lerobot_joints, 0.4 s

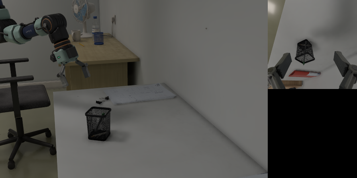R joints -43 9 97 2 -83 9, 345 337 172, 26 29 -92, -58 81 10, 96. Torso joints 371. Base. Camera 1544 256 536, -92 23 -32, 25 97 -1
{"j1.pos": -43.3, "j2.pos": 8.6, "j3.pos": 97.4, "j4.pos": 2.1, "j5.pos": -83.2, "j6.pos": 9.1, "grip.pos": 100, "t1.pos": 370.6, "forward.pos": 0.0, "left.pos": 0.0, "turn_left.pos": 0.0}

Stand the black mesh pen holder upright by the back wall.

{"j1.pos": -34.6, "j2.pos": 12.7, "j3.pos": 85.3, "j4.pos": 12.4, "j5.pos": -67.4, "j6.pos": -17.1, "grip.pos": 100, "t1.pos": 370.6, "forward.pos": 0.0, "left.pos": 0.0, "turn_left.pos": 0.0}
